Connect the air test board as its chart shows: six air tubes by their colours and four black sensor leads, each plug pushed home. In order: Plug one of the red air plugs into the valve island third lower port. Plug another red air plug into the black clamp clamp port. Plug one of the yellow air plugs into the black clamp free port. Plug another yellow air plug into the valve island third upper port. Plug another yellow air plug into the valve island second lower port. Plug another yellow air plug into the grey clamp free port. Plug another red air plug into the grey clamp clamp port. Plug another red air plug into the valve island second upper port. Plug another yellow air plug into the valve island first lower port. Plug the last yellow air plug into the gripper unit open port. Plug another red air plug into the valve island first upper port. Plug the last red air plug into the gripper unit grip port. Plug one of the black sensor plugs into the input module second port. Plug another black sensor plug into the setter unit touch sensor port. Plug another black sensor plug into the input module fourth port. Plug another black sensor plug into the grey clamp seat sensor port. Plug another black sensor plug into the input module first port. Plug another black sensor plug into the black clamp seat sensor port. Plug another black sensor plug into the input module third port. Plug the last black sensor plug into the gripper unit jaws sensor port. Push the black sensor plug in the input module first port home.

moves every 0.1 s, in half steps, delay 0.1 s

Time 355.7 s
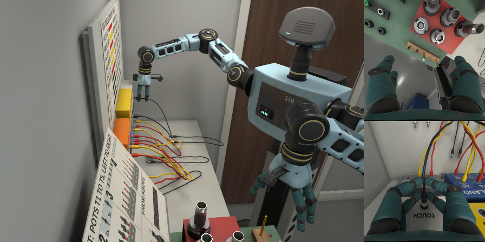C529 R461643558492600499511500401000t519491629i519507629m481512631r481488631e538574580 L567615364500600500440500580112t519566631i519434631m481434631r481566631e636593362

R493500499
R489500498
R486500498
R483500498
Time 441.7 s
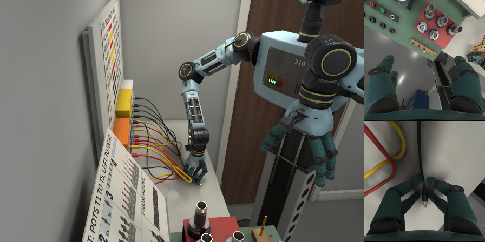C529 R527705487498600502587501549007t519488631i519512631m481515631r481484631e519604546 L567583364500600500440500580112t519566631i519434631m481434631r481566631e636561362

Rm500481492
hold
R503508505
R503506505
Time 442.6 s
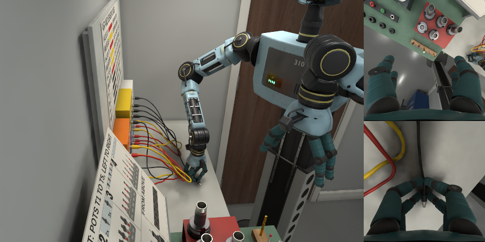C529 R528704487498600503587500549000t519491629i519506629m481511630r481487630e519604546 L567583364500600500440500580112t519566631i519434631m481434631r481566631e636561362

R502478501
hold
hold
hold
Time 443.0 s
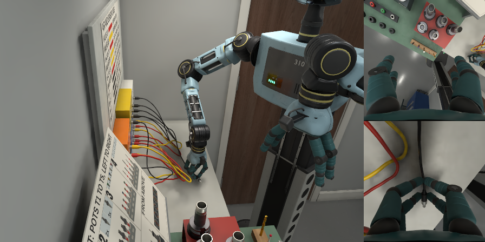C529 R528701487498600503587500549000t519491629i519506629m481511630r481487630e518602547 L567583364500600500440500580112t519566631i519434631m481434631r481566631e636561362

R499458502500520500500i500487494r500518492
R497418503498540499500t500507497i500489495m500484493r500516493
R495386503497558500500i500490495m500485494
R492376501498568499500t500506498i500490496m500486495r500515494
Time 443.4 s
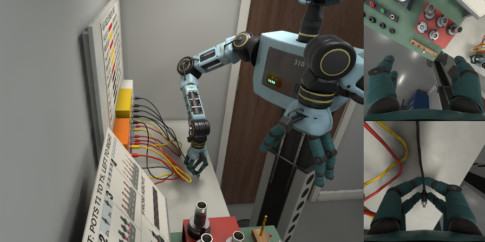C529 R527692487499600503593500537000t519491630i519506629m481511630r481487630e517600550 L567583364500600500440500580112t519566631i519434631m481434631r481566631e636561362

R481372494498580499500i500491496r500514494
R471370488498590499500m500487494
R461372481500596500500m500486494
R454376476500600500500
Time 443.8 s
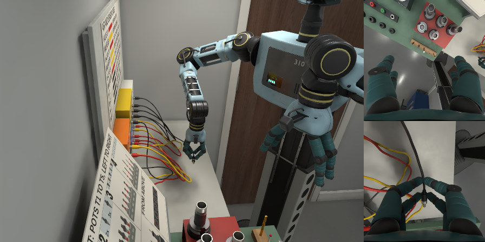C529 R523668485500600501598501482000t519490630i519506629m481512631r481487630e516590557 L567583364500600500440500580112t519566631i519434631m481434631r481566631e636561362

R444386470500604500500e481468491
R434394466498606499500r500514495
R418406460499606502500m500487495
R408420454499604502500
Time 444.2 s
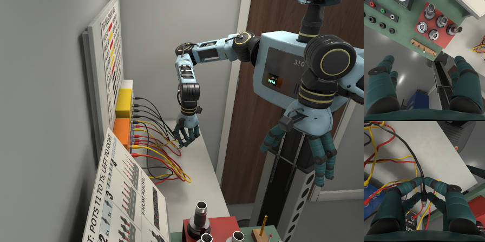C529 R513651480500600501575500434000t519491630i519506629m481512631r481487631e514585556 L567583364500600500440500580112t519566631i519434631m481434631r481566631e636561362

R398436453499596502500
R394450455499586502500m500486494
R398470464497564503500
R406486471499544504500
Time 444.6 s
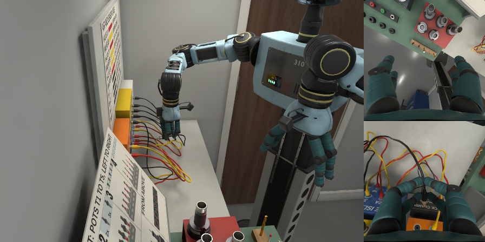C529 R496640472501600500529500404000t519491630i519506629m481512631r481488631e510585549 L567583364500600500440500580112t519566631i519434631m481434631r481566631e636561362

R421500481499526504500
R433506489499514504500
R444508494
R454508495
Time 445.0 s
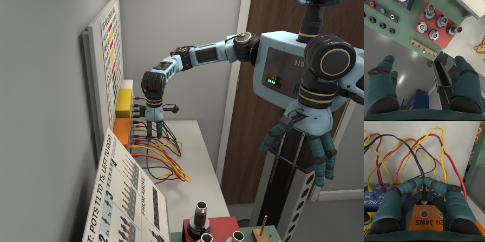C529 R481641468500600500513500401000t519491630i519506629m481512631r481488631e508586541 L567583364500600500440500580112t519566631i519434631m481434631r481566631e636561362

R470506498
hold
hold
hold
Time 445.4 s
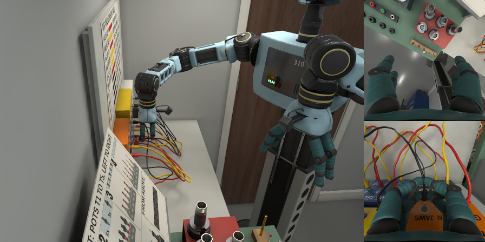C529 R477641468499600500513500401000t519491630i519506629m481512631r481488631e507586539 L567583364500600500440500580112t519566631i519434631m481434631r481566631e636561362

hold
hold
hold
hold
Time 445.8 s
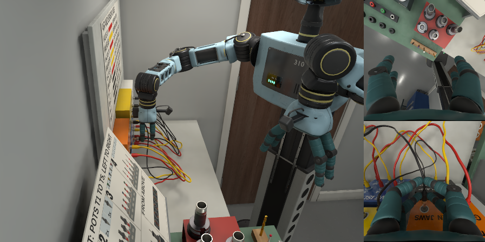C529 R477641468498600500513500401000t519491630i519506629m481512631r481488631e507586539 L567583364500600500440500580112t519566631i519434631m481434631r481566631e636561362

hold
R499498502
R493496502500502503500
R489496501
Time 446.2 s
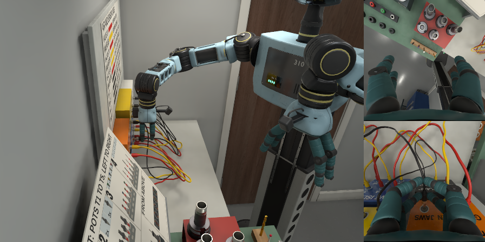C529 R476641468498600500513500401000t519491630i519506629m481512631r481488631e507586539 L567583364500600500440500580112t519566631i519434631m481434631r481566631e636561362

R489498501
R489500501
R490502499
R491502498
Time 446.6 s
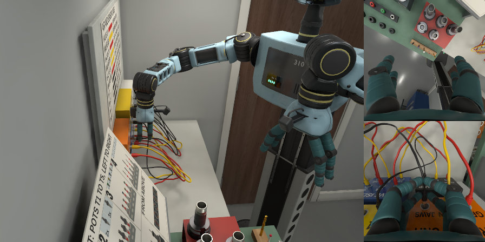C529 R474641468497600500512500401000t519491630i519506629m481512631r481488631e507586538 L567583364500600500440500580112t519566631i519434631m481434631r481566631e636561362

R494500500
hold
hold
R499500502
